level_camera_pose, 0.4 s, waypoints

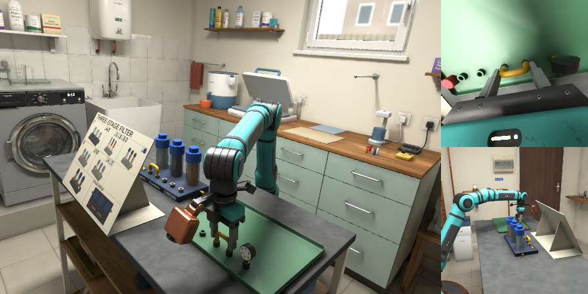R 43 475 655, 8 99 7, 69 0 -72, 60. Base. Camera 1378, 2 31 95, 100 -7 0
R511619414508599507569500428060 B500500500

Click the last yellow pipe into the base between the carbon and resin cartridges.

R511612415508599507569500428050
